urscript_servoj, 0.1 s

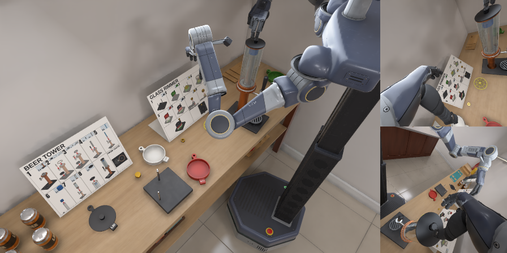R joints 67 91 -65 109 124 -85 -43, 361 -175 572, 3 0 -100, 0 100 0, 64, tips 15 8 125, 24 87 125, 7 87 126, -10 40 66, -21 39 60. L joints 45 72 -56 97 81 -88 -12, 497 140 532, 0 0 -100, -57 82 0, 96, tips 15 16 120, 21 -110 122, 4 -110 123, -13 -110 120, -28 -109 99. Torso joints 829. Base. Camera 84 941 1196, 32 -57 -76, -87 -50 0
servoj([1.1668, 1.5917, -1.1414, 1.8941, 2.1684, -1.4861, -0.7490]) # right
rq_move(85) # right
set_thumb([0.015, 0.008, 0.125]) # right
set_index([0.024, 0.087, 0.125]) # right
set_middle([0.007, 0.087, 0.126]) # right
set_ring([-0.010, 0.040, 0.066]) # right
set_little([-0.021, 0.039, 0.060]) # right
servoj([0.7768, 1.2588, -0.9834, 1.6862, 1.4158, -1.5314, -0.2012]) # left
rq_move(0) # left
set_thumb([0.015, 0.016, 0.120]) # left
set_index([0.021, -0.110, 0.122]) # left
set_middle([0.004, -0.110, 0.123]) # left
set_ring([-0.013, -0.110, 0.120]) # left
set_little([-0.028, -0.109, 0.099]) # left
set_torso([0.829])
set_base([0.000, 0.000, 0.0000])

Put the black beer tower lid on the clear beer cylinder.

servoj([1.0837, 1.6531, -1.1397, 1.9676, 2.1725, -1.3867, -0.6049]) # right
rq_move(71) # right
set_thumb([0.015, 0.004, 0.125]) # right
set_index([0.024, 0.089, 0.125]) # right
set_middle([0.006, 0.089, 0.126]) # right
set_ring([-0.010, 0.041, 0.066]) # right
servoj([0.7771, 1.2579, -0.9833, 1.6861, 1.4156, -1.5314, -0.2018]) # left
set_thumb([0.015, 0.017, 0.121]) # left
set_ring([-0.013, -0.111, 0.120]) # left
set_little([-0.029, -0.108, 0.099]) # left
set_base([0.000, 0.000, -0.0003])
